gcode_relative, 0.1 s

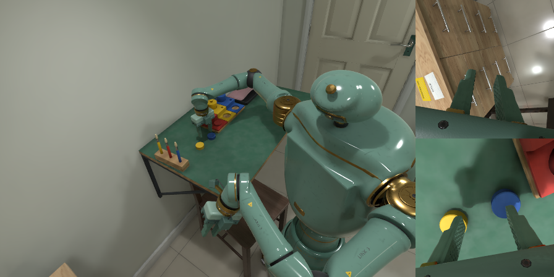R 320 -540 1007, 0 0 -100, -96 -27 0, 55. L 516 7 1068, 50 -6 -86, -86 11 -50, 25. Base. Camera 590 390 1782, -22 -73 -65, -92 38 -12

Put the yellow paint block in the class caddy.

T1 G91 G1 X12.3 Y8.1 Z-3.4
